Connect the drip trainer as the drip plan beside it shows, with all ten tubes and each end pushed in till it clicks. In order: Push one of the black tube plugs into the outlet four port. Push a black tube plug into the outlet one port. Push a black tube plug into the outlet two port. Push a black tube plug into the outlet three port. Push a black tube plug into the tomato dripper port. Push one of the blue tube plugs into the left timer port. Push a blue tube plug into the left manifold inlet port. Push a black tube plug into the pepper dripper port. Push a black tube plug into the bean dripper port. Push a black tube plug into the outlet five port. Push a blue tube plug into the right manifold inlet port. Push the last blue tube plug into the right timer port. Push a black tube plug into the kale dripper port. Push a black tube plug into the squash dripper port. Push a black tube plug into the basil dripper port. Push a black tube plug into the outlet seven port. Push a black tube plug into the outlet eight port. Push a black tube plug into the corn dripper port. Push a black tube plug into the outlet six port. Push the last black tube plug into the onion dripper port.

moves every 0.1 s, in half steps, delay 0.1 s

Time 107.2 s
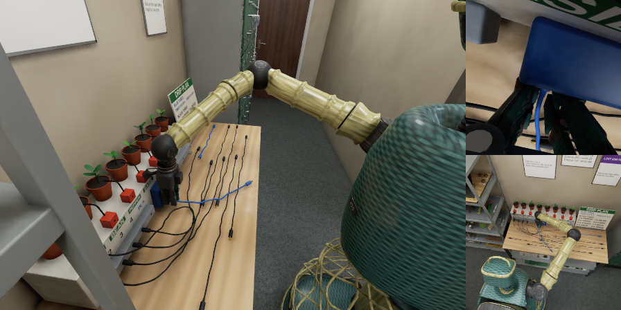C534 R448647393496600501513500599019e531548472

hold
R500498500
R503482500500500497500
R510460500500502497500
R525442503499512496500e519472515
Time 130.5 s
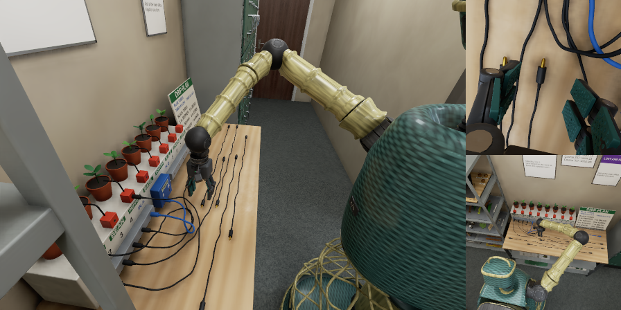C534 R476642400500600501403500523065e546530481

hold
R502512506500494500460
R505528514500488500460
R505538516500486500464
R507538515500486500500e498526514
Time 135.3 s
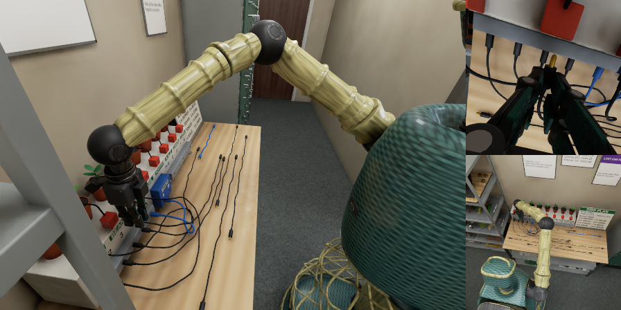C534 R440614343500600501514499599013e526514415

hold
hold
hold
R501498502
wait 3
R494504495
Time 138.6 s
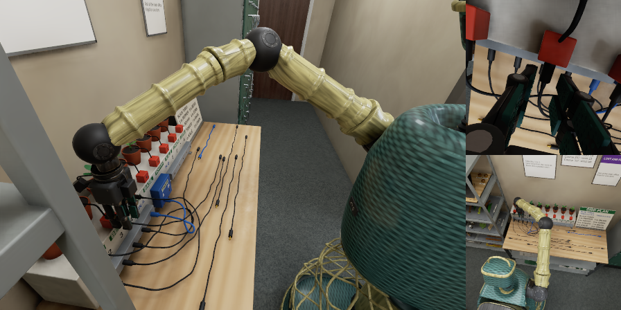C534 R434611343500600500515500599031e525515414

R543470575500526500504e541448562
R547486603500534500500e546450578
R547498616499536498503e547456580
R547502616500538497500e550460578
R547502616500538497504e551464572
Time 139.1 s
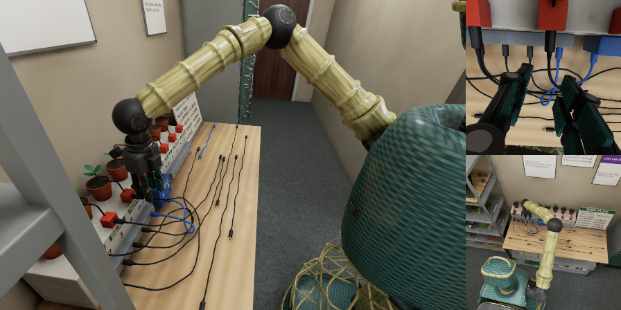C534 R447607369499600500543500590038e538502433

R545504617502538499500e552466571
R545504617502538499503e554470567
R546504614502538499500e556472563
R547504616502538499503e558474561
R547502616500538500500e558476559
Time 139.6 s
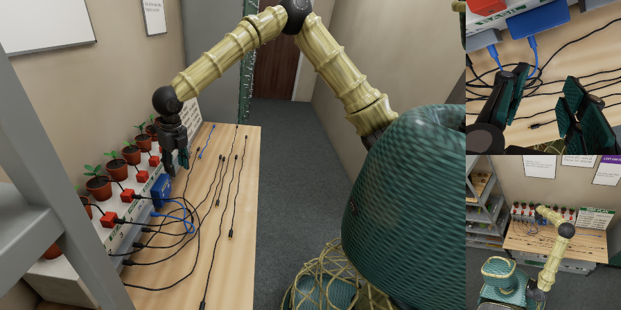C534 R460609401499600500572500569048e554494452

R546502614499536498504e559480556
R546504614500536497500e558482551
R544504615502538499503e556484550
R544502615502538499500e558486549
R547502616502538499503e557488544
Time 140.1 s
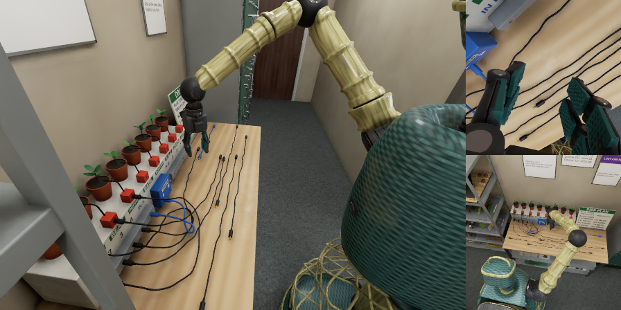C534 R472610433500600499592501539055e570489467

R546504614502538499500e558490541
R546504614502536499503e556492540
R544502615502536499500e554496537
R544504615502538499504e553498535
R543514611502538499500e545502531
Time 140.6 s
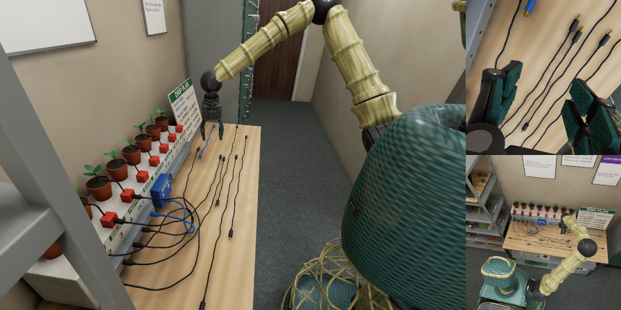C534 R485611464500600499600500505066e586488479

R541532602502534499500e531508529
R529568574502524499500e497520522
R515598542503512500500e465530514
R505610516e448536508
R500598503502502499500e447536503
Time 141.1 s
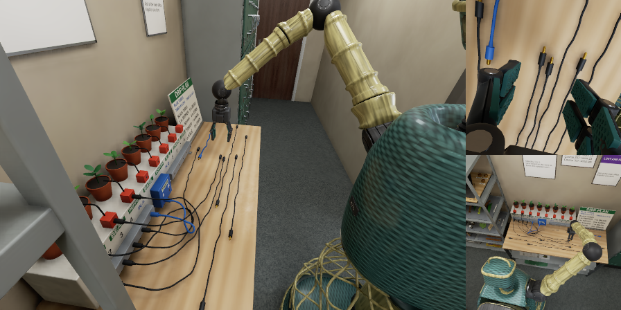C534 R492628481500600499599500486066e587493485

R499572498e458530502
R500544497e473518501
R500520497e489506499
Re497502500
hold
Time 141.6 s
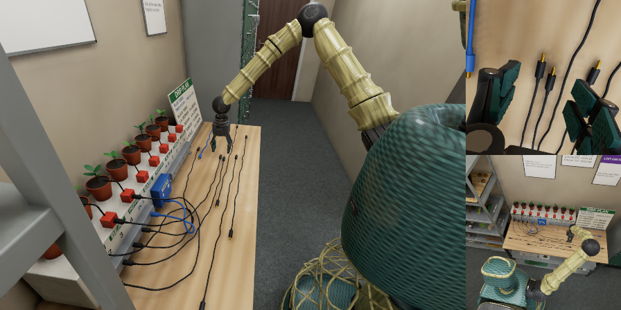C534 R492642481500600500599499485066e578500486

hold
hold
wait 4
R484500495501494502460
R468500492501490502460
R468512492500490500460
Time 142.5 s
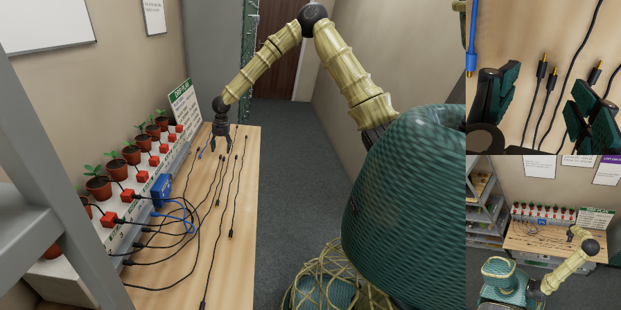C534 R491642481500600500599500487065e577500485

R478524494500494500470
R490534497500496500500
R500536497e481520505
R510526497e495510506
R519514498e502500503
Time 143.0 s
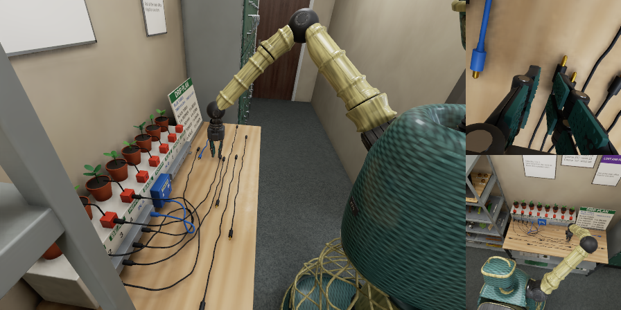C534 R486649480500600500600500492020e570505485

R520508497e506498501
R515510496e501502502
R507516499e494508502
R503520500e490508500
R503518500e490508500
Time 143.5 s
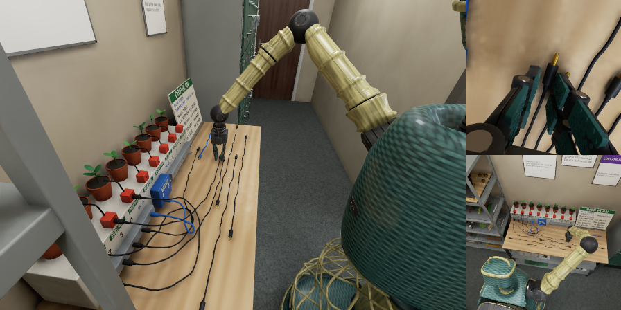C534 R490652479500600500600500493019e571505486

R503516500500500500481e493508501
Re496508501
hold
hold
hold
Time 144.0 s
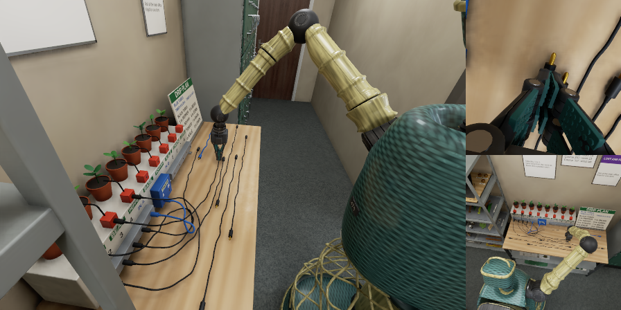C534 R490652479500600501600501493000e570505485

hold
hold
R502498499499500498539
R502480496
R499468493
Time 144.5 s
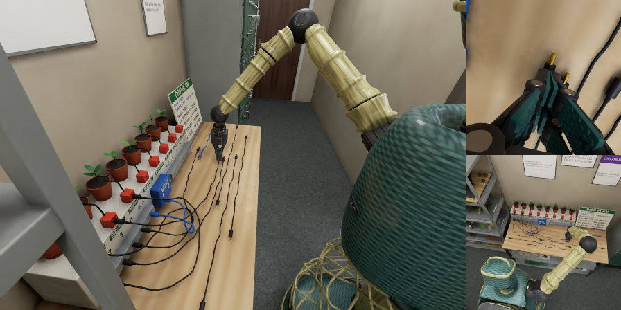C534 R490652479500600501600500493020e571504484

R500462490e518486504
R498476491
hold
hold
hold
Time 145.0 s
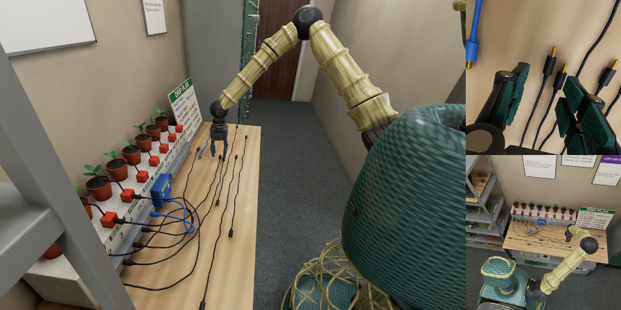C534 R490646478500600501600500493045e573502485

hold
hold
R499502516500500500485
R500506533
R502510544
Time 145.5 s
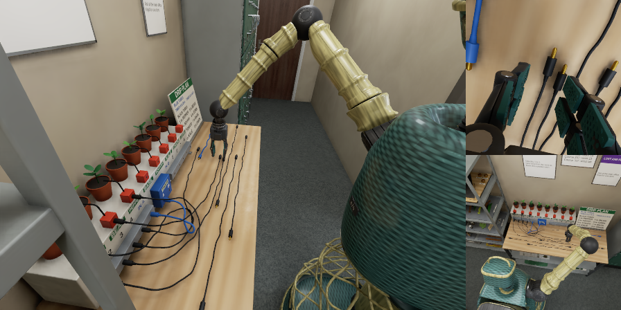C534 R489646479500600501600500493041e574502485

R500510548500498500500
R498510547e513524530
R499510541e511522527
R501516524e501516514
R501522507e490512503
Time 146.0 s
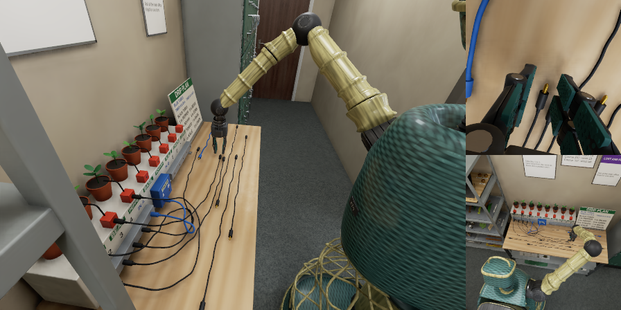C534 R490649492500600500600500493030e576508492

R499524498
R499518498
R497510500
R492502499
R485498497
